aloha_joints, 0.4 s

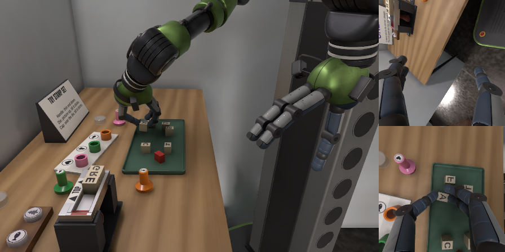R joints -32 -14 87 -41 -72 -134, 316 -192 44, -26 -42 -87, -95 24 17, 14, tips 0 -16 145, 12 13 145, -12 18 147. L joints 1 -52 129 0 -87 -1, 189 222 157, 51 0 -86, -86 0 -51, 126, tips 0 75 145, 12 -74 147, -12 -74 147. Torso joints 814. Base. Camera 476 485 370, -36 -82 -44, -92 39 2
[0.015, -0.905, 2.260, -0.003, -1.514, -0.017, 1.00, 0.000, 0.075, 0.145, 0.012, -0.074, 0.147, -0.012, -0.074, 0.147, -0.553, -0.236, 1.520, -0.719, -1.253, -2.335, 0.11, 0.000, -0.016, 0.145, 0.012, 0.013, 0.145, -0.012, 0.018, 0.147, 0.814, 0.000, 0.000, 0.000]

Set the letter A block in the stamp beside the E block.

[0.019, -0.904, 2.259, -0.004, -1.515, -0.021, 1.00, 0.000, 0.075, 0.145, 0.012, -0.074, 0.147, -0.012, -0.074, 0.147, -0.553, -0.177, 1.720, -0.641, -1.503, -2.301, 0.00, 0.000, -0.012, 0.143, 0.012, 0.013, 0.145, -0.012, 0.010, 0.145, 0.814, 0.000, 0.000, 0.000]
